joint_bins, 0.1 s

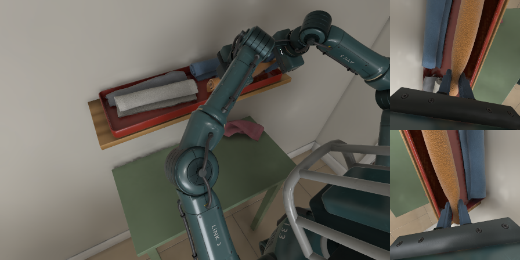R joints 137 32 -96 77 -80 92 -46, 536 -182 416, 58 0 -82, 82 1 58, 16. L joints 136 3 -96 58 102 -92 -36, 534 -6 416, 57 1 -82, -82 0 -57, 18. Torso joints 249. Base. Camera 53 316 836, 60 -29 -75, -44 -90 -1

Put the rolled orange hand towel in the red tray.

125 127 127 126 125 123 127 31 125 127 127 127 124 133 127 36 128 128 128 128
